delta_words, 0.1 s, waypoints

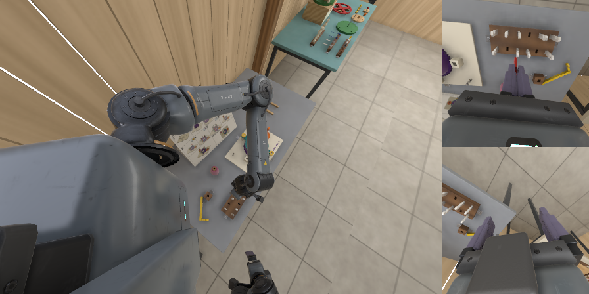R 126 734 -234, 0 100 0, 17 0 -98, 94. L 89 777 75, 0 100 0, -68 0 -73, 5. Base. Head 80 68. Camera 954, 0 93 37, 100 0 0

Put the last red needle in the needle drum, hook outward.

R right 0 tipaway 0 L right 40 away 50 cw 6 close 5 B500500500 E500500
